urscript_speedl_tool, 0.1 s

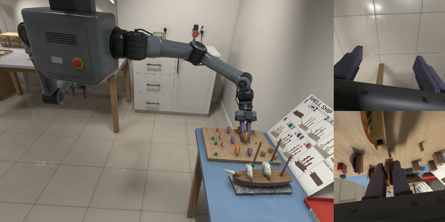R 433 601 811, -2 77 -64, 100 0 -3, 17. L -621 720 1369, 0 100 0, -97 0 25, 94. Base. Camera 1430, 3 51 86, 100 -6 0

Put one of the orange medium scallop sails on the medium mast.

speedl(in_tool([-0.183, -0.009, -0.045, 0.00, 0.00, 0.00]), a=5) # right
rq_move(255) # right
speedl(in_tool([0.000, 0.000, 0.000, 0.00, 0.00, 0.00]), a=5) # left
rq_move(0) # left
set_base([0.000, 0.000, 0.00])
